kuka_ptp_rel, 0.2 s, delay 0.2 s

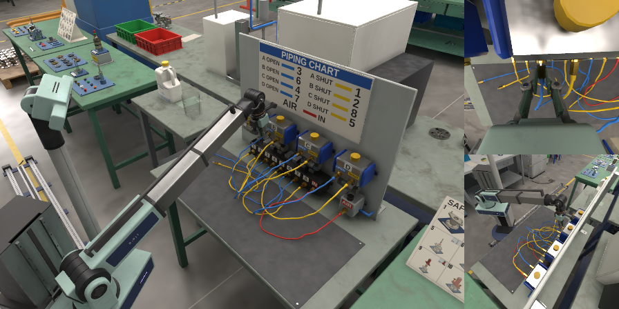R joints -65 109 230 230 -2 -93 6, 451 839 230, 14 22 -96, 85 -53 0, 14. Torso joints 519. Base. Camera 750 -449 1125, -27 75 -61, 95 31 -4

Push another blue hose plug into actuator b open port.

PTP_REL {A1 0.00, A2 -0.02, A3 0.1, A4 0.1, A5 -0.02, A6 0.25, A7 -0.01}
GRIP(0.0)
